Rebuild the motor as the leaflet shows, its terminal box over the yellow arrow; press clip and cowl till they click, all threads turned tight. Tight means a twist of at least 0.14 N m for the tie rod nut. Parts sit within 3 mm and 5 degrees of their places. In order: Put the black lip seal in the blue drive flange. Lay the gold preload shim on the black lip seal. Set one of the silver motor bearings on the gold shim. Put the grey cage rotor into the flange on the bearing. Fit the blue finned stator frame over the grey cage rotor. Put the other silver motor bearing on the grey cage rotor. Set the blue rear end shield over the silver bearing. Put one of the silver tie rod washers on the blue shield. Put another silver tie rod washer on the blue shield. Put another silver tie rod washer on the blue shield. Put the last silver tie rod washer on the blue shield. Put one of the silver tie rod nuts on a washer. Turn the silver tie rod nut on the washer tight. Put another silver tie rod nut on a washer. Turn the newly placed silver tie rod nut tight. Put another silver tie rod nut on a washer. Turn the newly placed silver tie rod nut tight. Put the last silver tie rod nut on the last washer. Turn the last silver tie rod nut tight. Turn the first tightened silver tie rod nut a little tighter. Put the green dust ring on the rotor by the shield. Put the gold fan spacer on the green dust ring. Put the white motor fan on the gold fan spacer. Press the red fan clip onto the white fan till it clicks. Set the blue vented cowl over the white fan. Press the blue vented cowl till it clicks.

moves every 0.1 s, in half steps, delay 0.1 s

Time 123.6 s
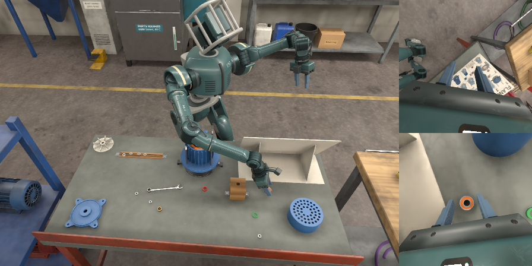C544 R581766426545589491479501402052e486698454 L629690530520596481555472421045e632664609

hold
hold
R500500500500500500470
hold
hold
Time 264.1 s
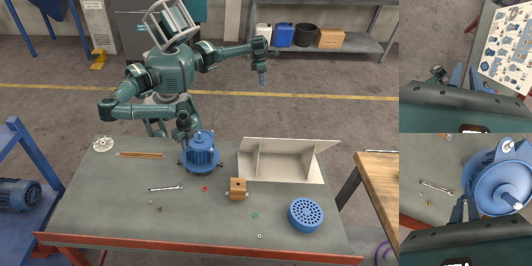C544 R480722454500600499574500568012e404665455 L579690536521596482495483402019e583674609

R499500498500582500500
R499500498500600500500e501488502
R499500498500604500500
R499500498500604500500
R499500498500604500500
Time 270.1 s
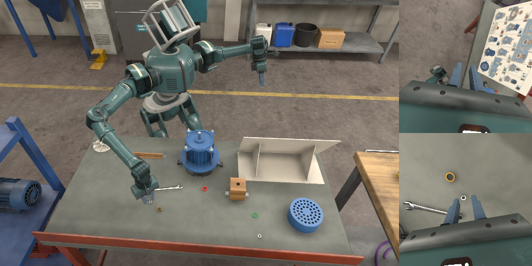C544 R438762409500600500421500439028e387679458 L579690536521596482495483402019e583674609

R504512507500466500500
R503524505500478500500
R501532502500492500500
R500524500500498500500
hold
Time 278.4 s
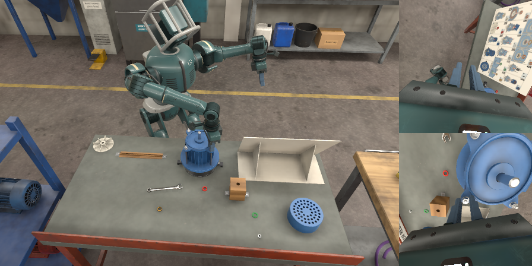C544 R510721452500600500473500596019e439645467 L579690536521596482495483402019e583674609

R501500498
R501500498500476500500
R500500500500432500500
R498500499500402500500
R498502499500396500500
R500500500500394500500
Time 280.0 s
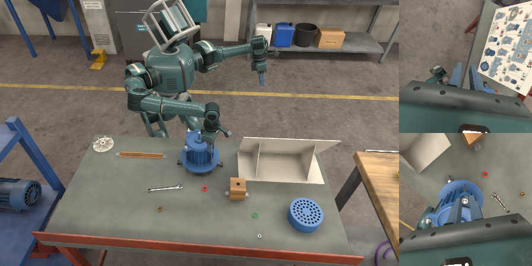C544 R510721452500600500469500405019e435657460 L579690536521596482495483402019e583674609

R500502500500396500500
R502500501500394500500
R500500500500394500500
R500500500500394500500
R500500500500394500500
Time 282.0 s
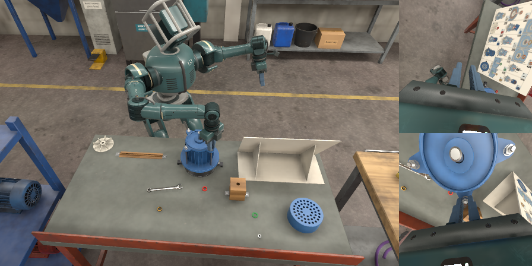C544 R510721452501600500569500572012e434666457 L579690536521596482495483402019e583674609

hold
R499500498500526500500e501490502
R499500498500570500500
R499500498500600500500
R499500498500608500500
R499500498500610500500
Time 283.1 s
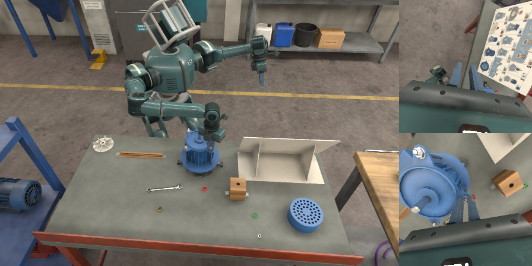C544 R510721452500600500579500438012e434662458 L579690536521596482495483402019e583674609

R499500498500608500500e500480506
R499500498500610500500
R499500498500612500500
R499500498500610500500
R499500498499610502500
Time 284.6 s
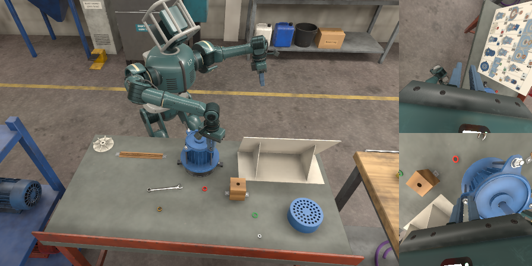C544 R510721453501600500414500551012e437649463 L579690536521596482495483402019e583674609

R499498498500612500500
R499498498500586500500
R499498498500542500500
hold
hold
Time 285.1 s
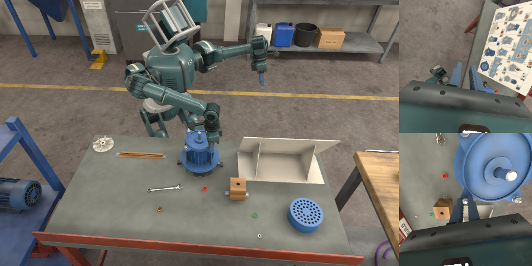C544 R510721452501600500487500599012e438645466 L579690536521596482495483402019e583674609

R499498498499500502510
R499498498499500502507
hold
hold
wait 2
R500498500500494500500
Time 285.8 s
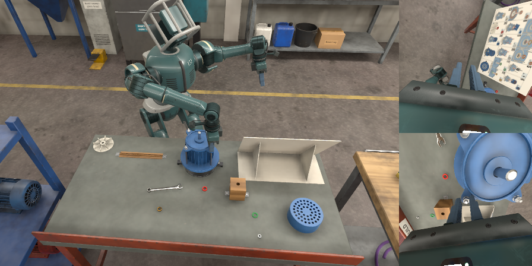C544 R510721452500600500487500599019e439645466 L579690536521596482495483402019e583674609

R500498500500456500500
R500500500500416500500
R500502500500398500500
R500500500500394500500
R500500500500396500500e494514492
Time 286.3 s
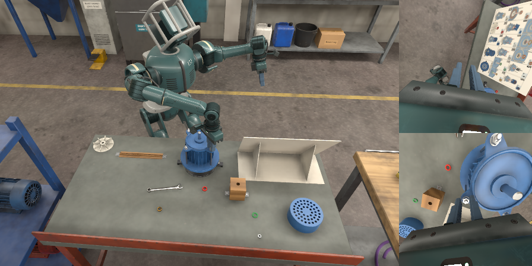C544 R510721452500600500439500579019e437648464 L579690536521596482495483402019e583674609

R500500500500394500500
R500500500500394500500
R500502500500394500500
R498500499500394500500
R500500500500396500500
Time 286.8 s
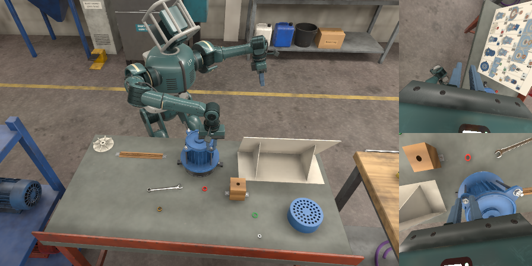C544 R510721452500600500400500490019e436653462 L579690536521596482495483402019e583674609

R500500500500394500500e497510495
R500500500500394500500
R500500500500396500500
R500502500500394500500
R500500500500394500500
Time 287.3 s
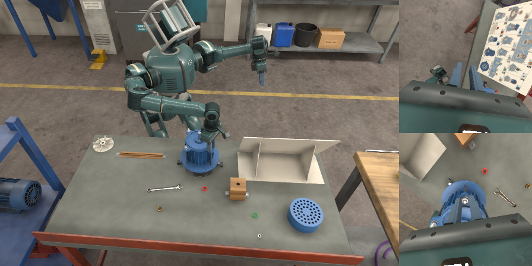C544 R510721452500600500455500411019e435657460 L579690536521596482495483402019e583674609

R500500500500394500500
R500500500500394500500e499508498
R500500500500396500500
R500500500500394500500
R500502500500394500500
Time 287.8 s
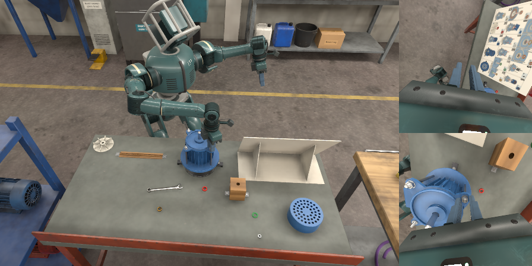C544 R510721452500600500551500414019e434660459 L579690536521596482495483402019e583674609

R500500500500396500500
R500500500499396502500
R500500500499394502500e500502500
R500500500500396500500
R500500500500396500500
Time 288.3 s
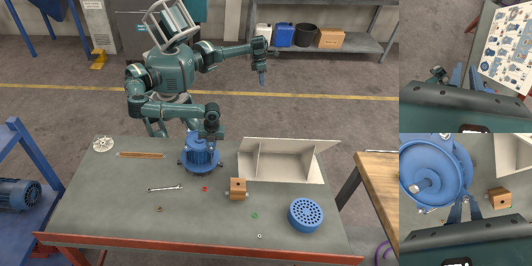C544 R510721452500600500600500498019e434664458 L579690536521596482495483402019e583674609

R500500500500402500497
R500502500500440500500
R500502500500478500500
hold
hold
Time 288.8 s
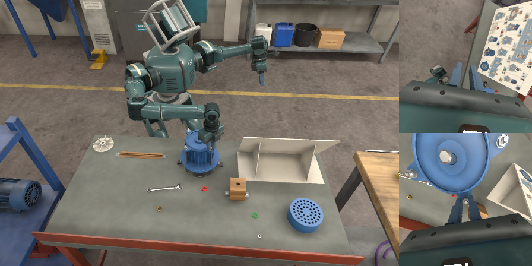C544 R510721452501600500580500561016e434666457 L579690536521596482495483402019e583674609

R500500500500502500484
hold
hold
hold
R498500499499508502500
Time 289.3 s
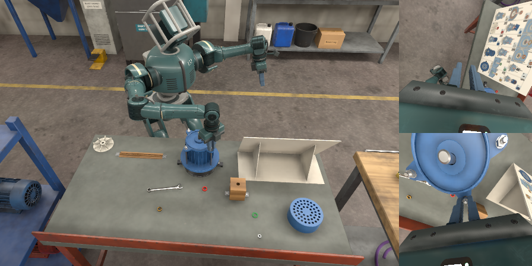C544 R510721452501600500580500560012e434666457 L579690536521596482495483402019e583674609

R498500499499544502500
R498500499500584500500
R498500499500604500500e501488502
R498500499500608500500
R498500499500608500500
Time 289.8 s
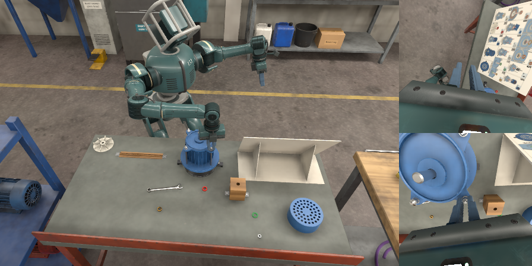C544 R510721452500600500600500501012e434664457 L579690536521596482495483402019e583674609

R498500499500606500500
R498500499500608500500e501484504
R499500498500608500500
R499500498500606500500
R499500498500608500500
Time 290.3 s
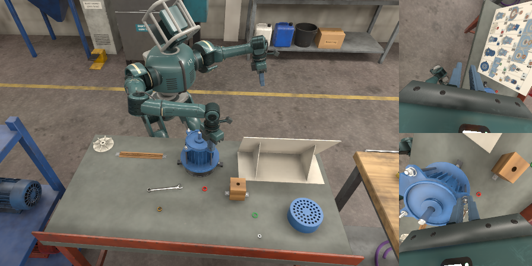C544 R510721452500600500554500416012e435661458 L579690536521596482495483402019e583674609

R499500498500608500500
R499500498498608499500e500482506
R499500498498608499500
R499500498500606500500
R499498498500608500500
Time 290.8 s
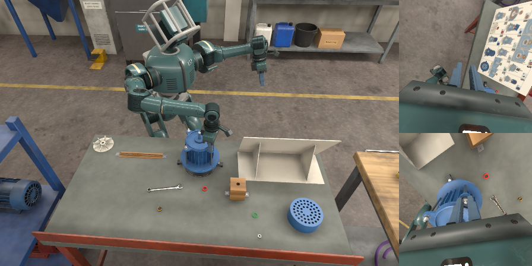C544 R510721452500600500458500409012e435658459 L579690536521596482495483402019e583674609

R499498498500608500500e504480507
R499498498500608500500
R499498498498608499500
R499498498498608499500
R499498498500608500500
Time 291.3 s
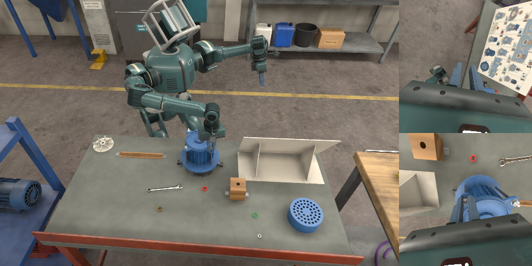C544 R510721453500600500401500488012e436654461 L579690536521596482495483402019e583674609

R499498498500608500500e507478512
R499498498500606500500
R499498498500606500500
R499498498500608500500
R499498498499608502500
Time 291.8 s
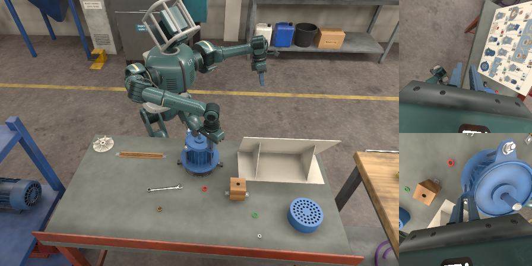C544 R510722453501600500437500578012e437649464 L579690536521596482495483402019e583674609

R499498498499598502500
R499498498500562500500
R499498498500522500500
hold
hold
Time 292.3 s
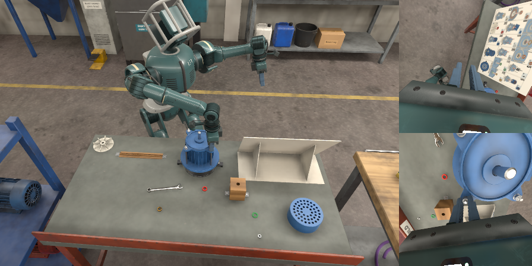C544 R510722452500600500491500600012e438646466 L579690536521596482495483402019e583674609

R499498498500500500510
R499498498500500500507
hold
hold
R499498502
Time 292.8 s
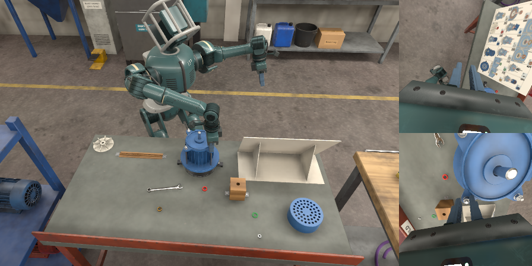C544 R510721452500600500491500600018e438646466 L579690536521596482495483402019e583674609

hold
R500498500500476500500
R500498500500434500500
R500500500499404502500
R500500500500394500500
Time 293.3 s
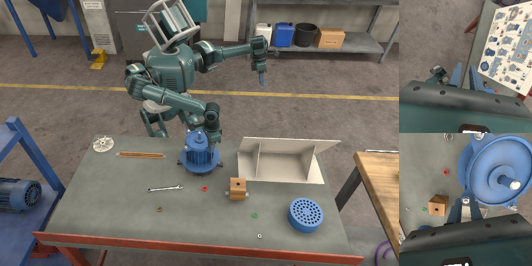C544 R510721452500600500459500591019e438647465 L579690536521596482495483402019e583674609

R500500500500394500500e494512492
R500500500500396500500
R500500500500394500500
R500502500500394500500
R500500500498394499500
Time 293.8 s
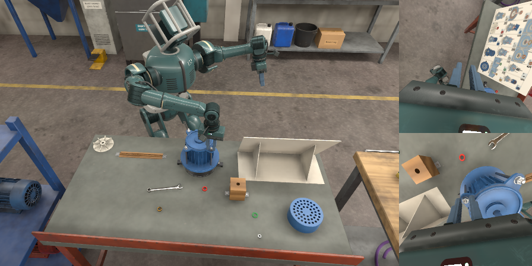C544 R510721452500600500401500514019e436651462 L579690536521596482495483402019e583674609

R500500500500394500500
R500500500500396500500
R500502500500394500500
R500500500500394500500e499510496
R500500500500396500500
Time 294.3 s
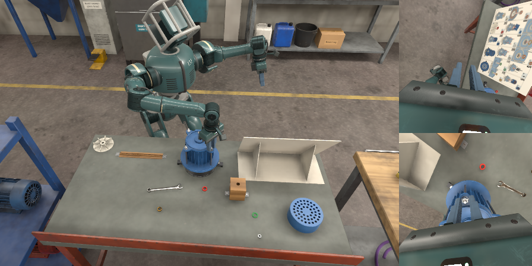C544 R510721452500600500436500423019e435657460 L579690536521596482495483402019e583674609

R500500500500396500500
R500500500500394500500
R500500500500394500500
R500500500500394500500
R500500500500396500500e501506498
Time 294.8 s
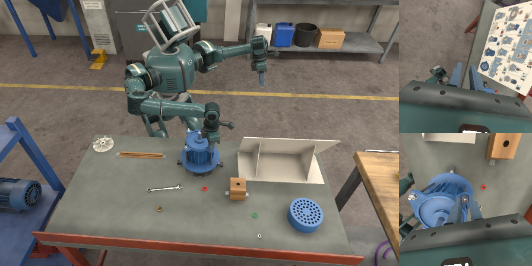C544 R510721452500600500530500405019e434660459 L579690536521596482495483402019e583674609

R500500500500394500500
R500500500500394500500
R500500500500394500500
R500500500500396500500
R500500500499394502500
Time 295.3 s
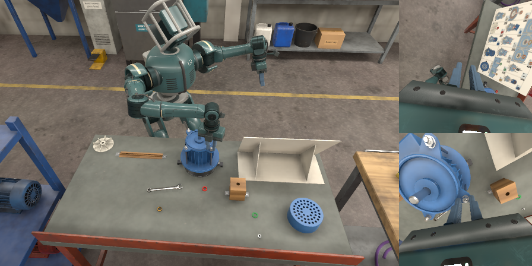C544 R510721452500600500597500475019e434663458 L579690536521596482495483402019e583674609

R500500500499394502500e500504500
R500502500500394500500
R500502500500418500497
R500504500500460500500
R500502500
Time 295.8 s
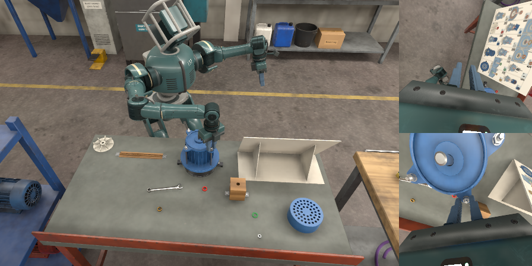C544 R510721452500600500584500555019e434666457 L579690536521596482495483402019e583674609

hold
hold
R500502500500500500484
hold
hold
hold
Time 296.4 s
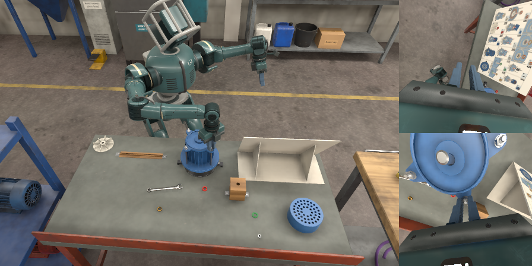C544 R510721452501600500581500559012e434666457 L579690536521596482495483402019e583674609

R499500498500526500500
R499500498500568500500
R499500498500596500500
R499500498500606500500e499484504
R499500498500606500500
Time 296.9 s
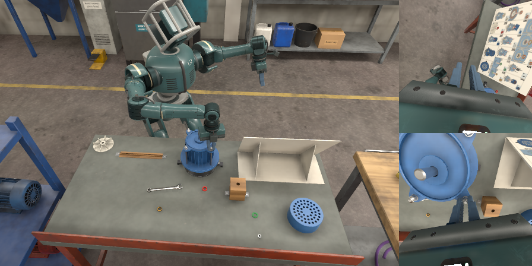C544 R510721452501600500600500510012e434665457 L579690536521596482495483402019e583674609

R499500498500608500500
R499500498500606500500
R499500498500608500500
R499500498500608500500
R499500498500606500500e501484504
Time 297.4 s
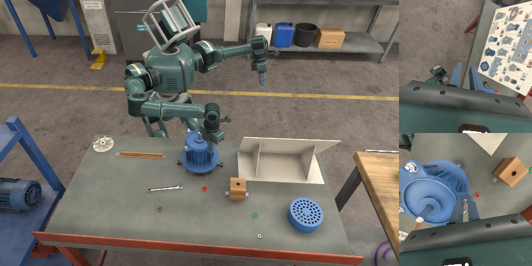C544 R510721452500600500561500421012e434662458 L579690536521596482495483402019e583674609

R499500498500608500500
R499500498500606500500
R499500498500608500500
R499500498500608500500e504480507
R499500498500608500500
